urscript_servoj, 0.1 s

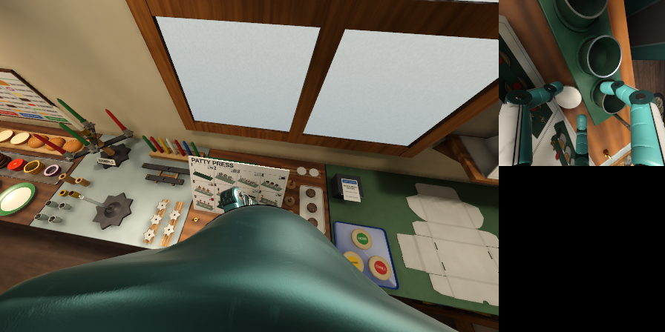R joints -27 -11 116 -32 -109 -117, 247 51 51, -35 0 -94, -60 77 22, 68, tips 0 -42 152, 36 21 152, -37 21 152. Torso joints 779. Base. Camera 96 11 838, 50 9 -86, 17 -99 0
servoj([-0.4756, -0.1960, 2.0195, -0.5509, -1.9100, -2.0440])
rq_move(138)
set_thumb([0.000, -0.042, 0.152])
set_index([0.036, 0.021, 0.152])
set_middle([-0.037, 0.021, 0.152])
set_torso([0.779])
set_base([0.000, 0.000, 0.0000])

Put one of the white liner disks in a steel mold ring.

servoj([-0.4717, -0.2016, 1.9711, -0.5423, -1.8607, -2.0160])
rq_move(139)
set_base([0.000, 0.000, 0.0004])
